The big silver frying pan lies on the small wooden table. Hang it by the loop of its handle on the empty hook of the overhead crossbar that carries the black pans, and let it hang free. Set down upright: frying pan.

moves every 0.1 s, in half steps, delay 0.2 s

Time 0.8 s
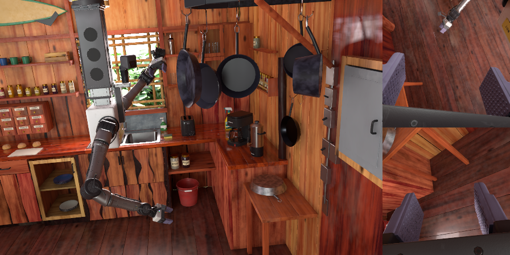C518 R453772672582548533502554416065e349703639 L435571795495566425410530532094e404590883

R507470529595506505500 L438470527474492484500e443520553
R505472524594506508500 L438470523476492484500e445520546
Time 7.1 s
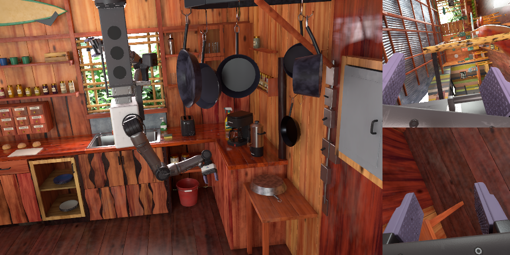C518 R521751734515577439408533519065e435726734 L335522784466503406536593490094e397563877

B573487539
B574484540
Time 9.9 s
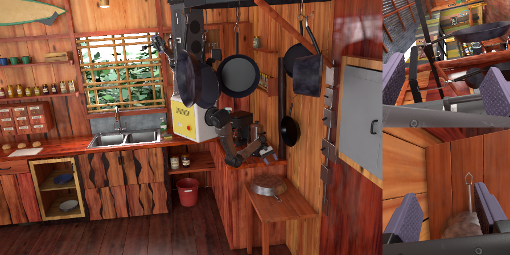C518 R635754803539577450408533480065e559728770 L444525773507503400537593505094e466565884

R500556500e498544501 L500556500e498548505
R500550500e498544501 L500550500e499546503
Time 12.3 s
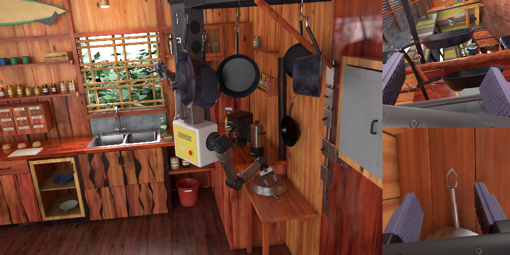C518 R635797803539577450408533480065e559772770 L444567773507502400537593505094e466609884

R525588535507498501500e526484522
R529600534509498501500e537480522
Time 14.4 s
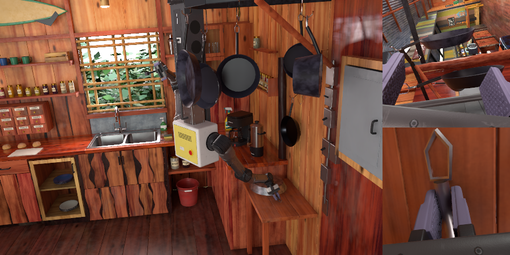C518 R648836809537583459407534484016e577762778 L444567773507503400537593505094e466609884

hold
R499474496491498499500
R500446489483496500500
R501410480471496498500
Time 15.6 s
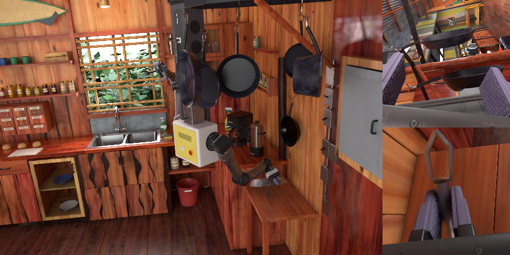C518 R648794799543556429410526465016e570767774 L444567773507502400537593505094e466609884

R500390451458492491500e478512487
R500400451458490491500e479516480
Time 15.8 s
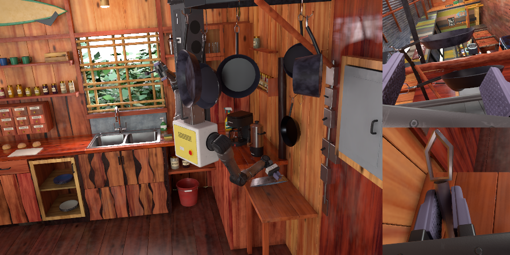C518 R648781795546544423411522459016e566768775 L444567773507503400537593505094e466609884

R499406449458488491500e484520465
R496418448459488488500
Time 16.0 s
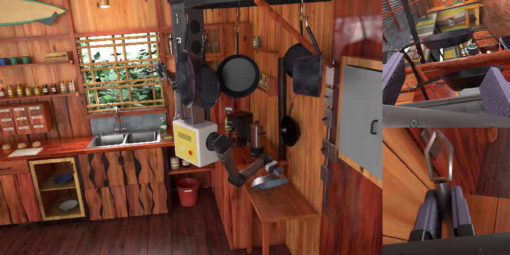C518 R647770790550530419413518453016e564769774 L444567773507503400537593505094e466609884

R496426448459488488500
R496438446461486488500
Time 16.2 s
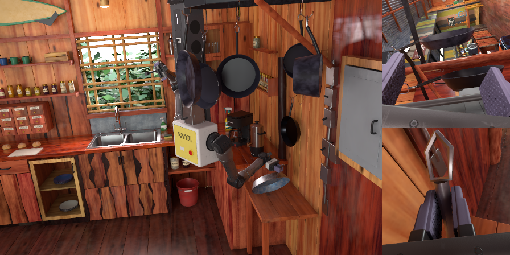C518 R647760785554517418416513448016e562771771 L444567773507503400537593505094e466609884

R497448443461484488500
R494458442460484486500
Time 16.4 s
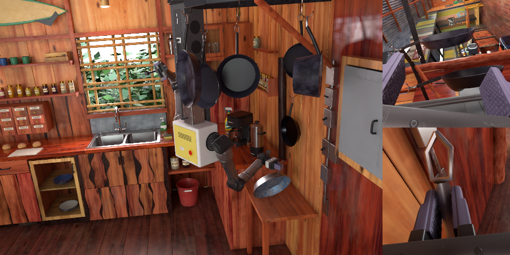C518 R647753779558503419419509442016e561774764 L444567773507503400537593505094e466609884

R494464442460484486500
R492460441460484486500
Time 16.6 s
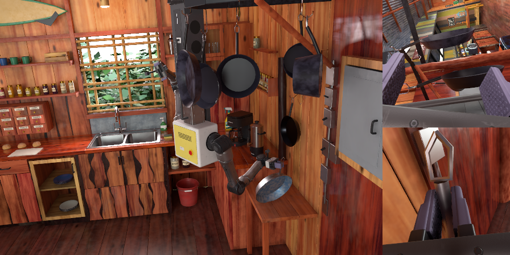C518 R646747774563490423423505437016e561776756 L444567773507503400537593505094e466609884

R491452439462484485500e503498378
R495434433471484488500
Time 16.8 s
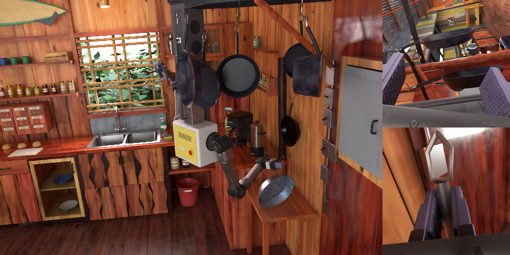C518 R645743768566476429427501432016e560778745 L444567773507503400537593505094e466609884

R500418425485484489500
R505414416
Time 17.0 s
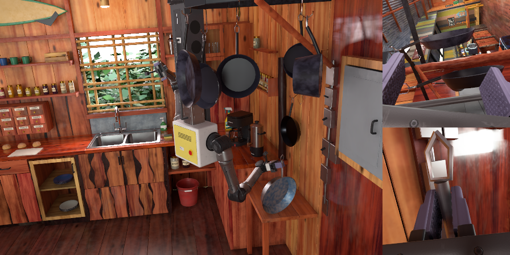C518 R644739762569463438431493428016e560778732 L444567773507503400537593505094e466609884

R508416406500496496500
R512418400501500497500e515476429
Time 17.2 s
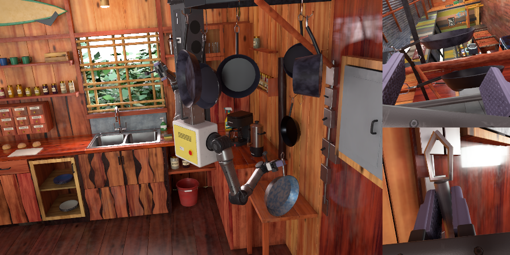C518 R644731754571456445435490425016e560776721 L444567773507502400537593505094e466609884

R513418398e516472427
R513420398499504498500e516470431
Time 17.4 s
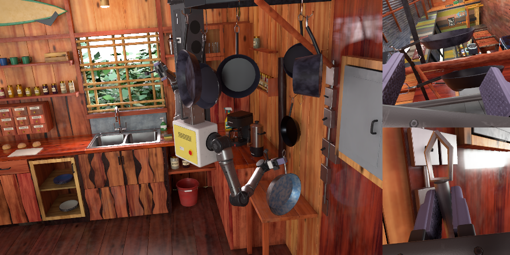C518 R644723745572456446436490423016e561775714 L444567773507503400537593505094e466609884

R511422399499506498500e515468436
R509424398501508497500e514466438
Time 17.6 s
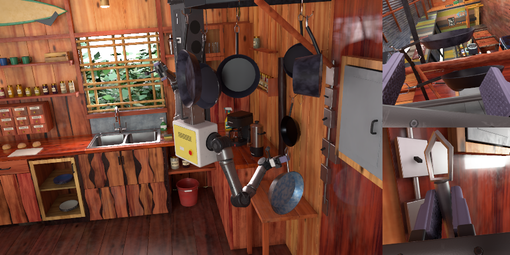C518 R646715735572456446437490423016e562772707 L444567773507503400537593505094e466609884

R508424396500510496500e514466438
R505422395499510496500e511464442
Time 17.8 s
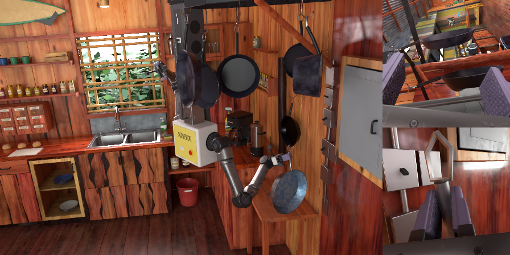C518 R647707724571456445435490424016e563768700 L444567773507503400537593505094e466609884

R503422395499510498500e511462446
R500422397500512500500e510462451
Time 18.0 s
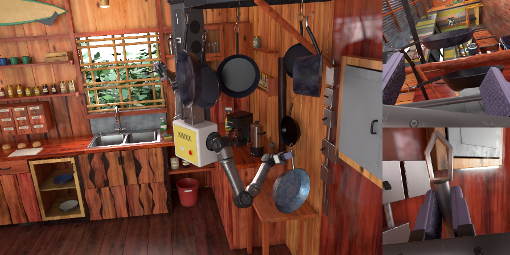C518 R647700714569456443433491426016e565765694 L444567773507503400537593505094e466609884

R498424397501514497500e512462454
R495422396501514497500e513462456
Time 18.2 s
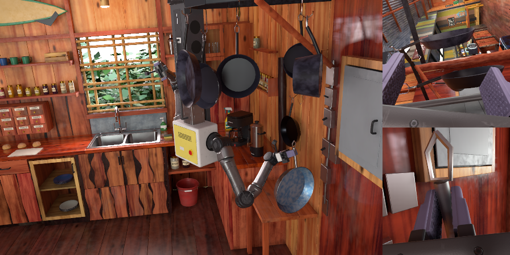C518 R647692703567455441431490428016e566761688 L444567773507503400537593505094e466609884

R493420397501514497500e512464461
R490420399500516500500e516462464
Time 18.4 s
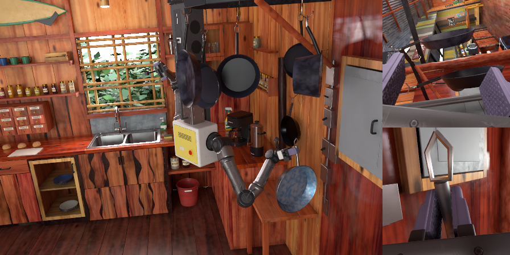C518 R647685693565456438428490431016e567757683 L444567773507503400537593505094e466609884

R486418400499518498500e516460464
R482418400499518498500e517460467
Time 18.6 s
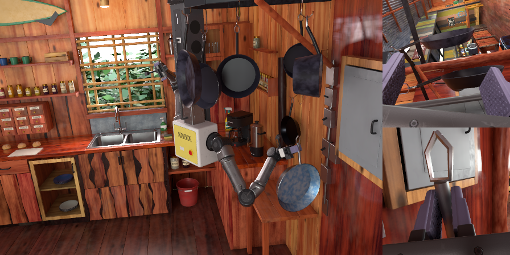C518 R646677682562456435425491435016e568753679 L444567773507503400537593505094e466609884

R480416400501518497500e519458471
R474416403502520499500e521458472
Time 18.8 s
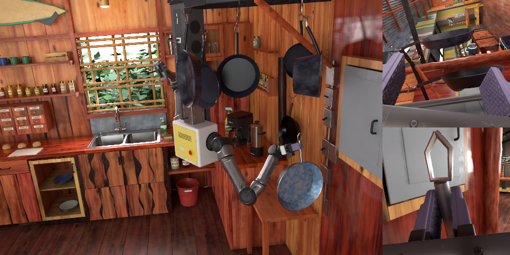C518 R645669672558455432421490439016e569749675 L444567773507503400537593505094e466609884

R469416407502520499500e522454474
R464414409502522499500e522454474
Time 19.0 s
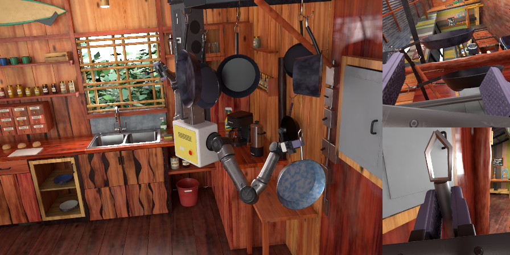C518 R642661662554455429418490444016e571745672 L444567773507503400537593505094e466609884

R460412410499522498500e523450476
R457412414499522498500e525448477
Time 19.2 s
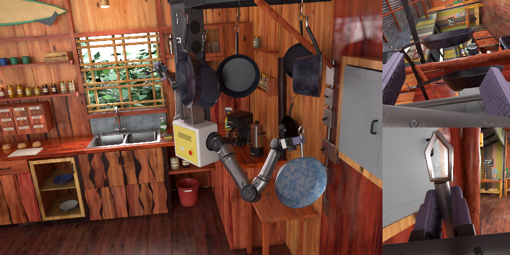C518 R639653653549456425414490450016e573740669 L444567773507503400537593505094e466609884

R450412419501522497500e526446479
R446410423502524499500e527442481
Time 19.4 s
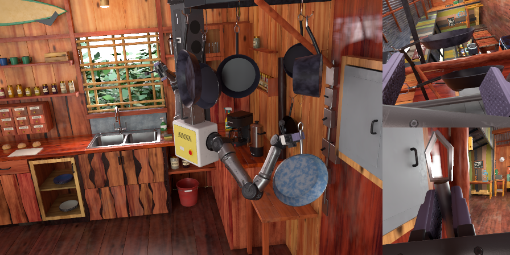C518 R635644644543455422410490457016e575735667 L444567773507503400537593505094e466609884

R441410427502524499500e525438481
R436410431501524497500
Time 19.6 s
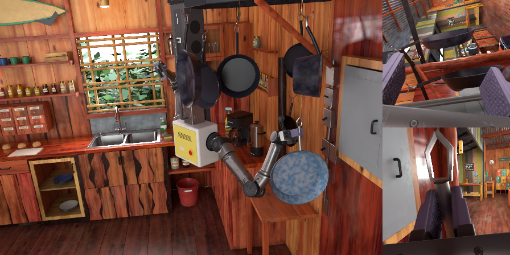C518 R630635635537455419407490464016e577729664 L444567773507503400537593505094e466609884

R431410435501522497500
R427408441501522497500
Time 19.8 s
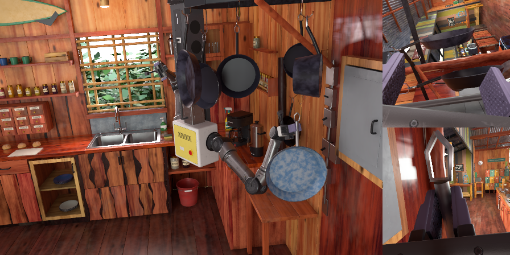C518 R623626628530455416405490472016e580723662 L444567773507503400537593505094e466609884

R425410446501522497500
R422410451501522497500
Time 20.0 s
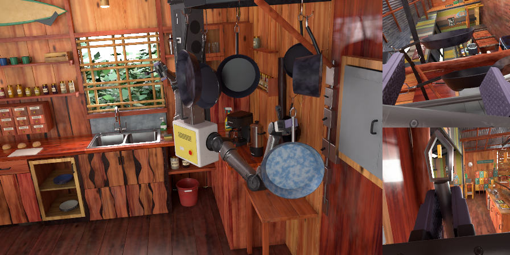C518 R618620623524455414403490477016e582717661 L444567773507503400537593505094e466609884

R419410455502520499500
R417410460502520499500
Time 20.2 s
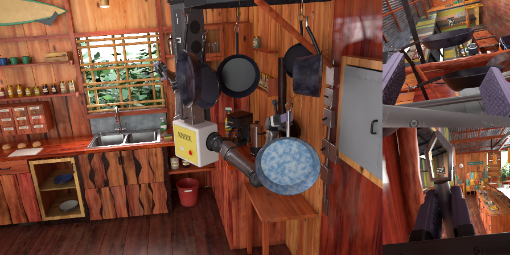C518 R608609615516455412401490487016e585710661 L444567773507503400537593505094e466609884

R415408465501518497500
R414408468501516497500
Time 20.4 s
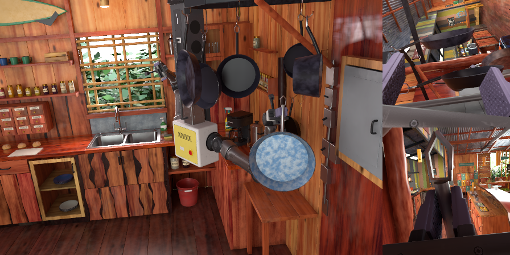C518 R602602612511455412401490492016e588702660 L444567773507503400537593505094e466609884

R414408472499514498500
R414408474499512498500
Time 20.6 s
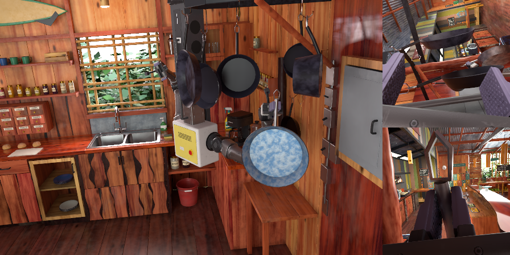C518 R591591607504455411400490500016e590693661 L444567773507503400537593505094e466609884

R415408476501510497500
R416404478501508497500e491382521
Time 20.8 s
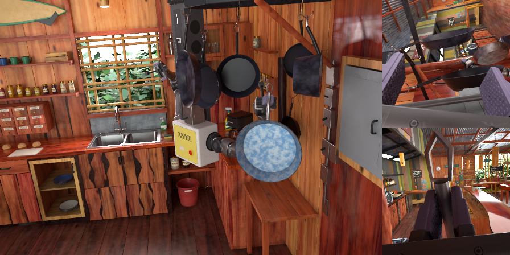C518 R582583604500455411401490505016e592683661 L444567773507503400537593505094e466609884

R418402479e479378523
R425400478e465376525
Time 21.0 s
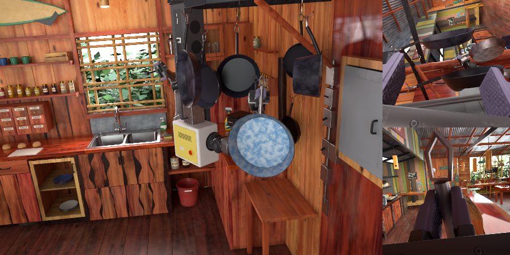C518 R573574601497455411401491509016e591672662 L444567773507503400537593505094e466609884

R426402476e449378524
R438408479502496499500e442390527
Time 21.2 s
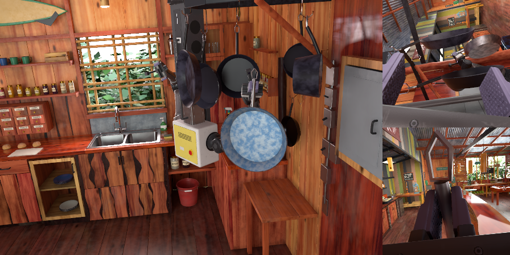C518 R564565599495454411401490510016e589660665 L444567773507503400537593505094e466609884

R452420482502494499500
R468438485502494499500
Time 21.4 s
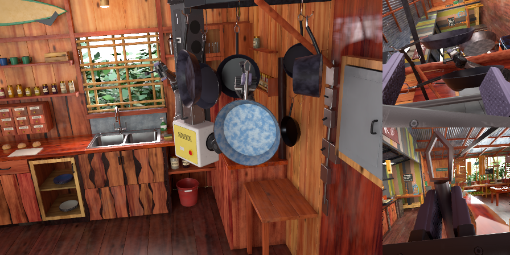C518 R556555596495454411401491510016e585648667 L444567773507503400537593505094e466609884

R480454488500496500500
R491472495
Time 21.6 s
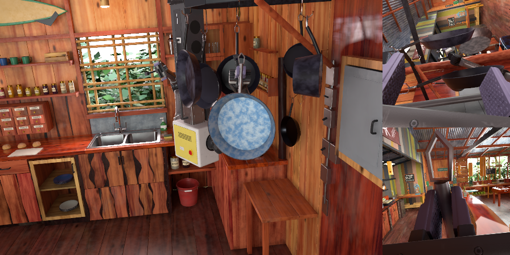C518 R550547594497455411401491508016e578638669 L444567773507503400537593505094e466609884

hold
hold
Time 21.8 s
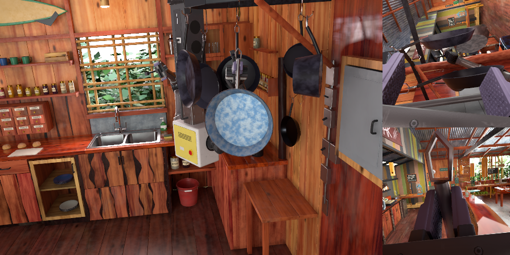C518 R548543592498455411401491506016e573632670 L444567773507503400537593505094e466609884

hold
hold
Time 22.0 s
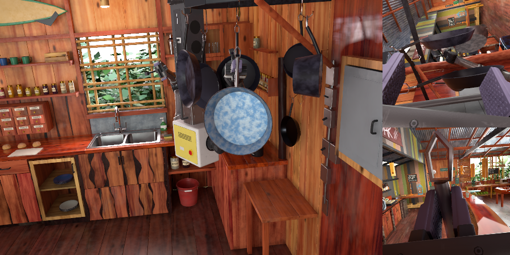C518 R547542592499455411401491506016e572631671 L444567773507503400537593505094e466609884

R502494499500498500500
hold
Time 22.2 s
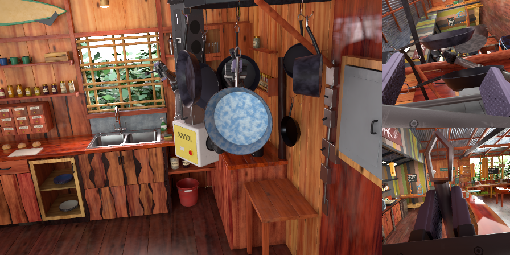C518 R547542592499455411401491506016e572631671 L444567773507503400537593505094e466609884

R501494497
hold
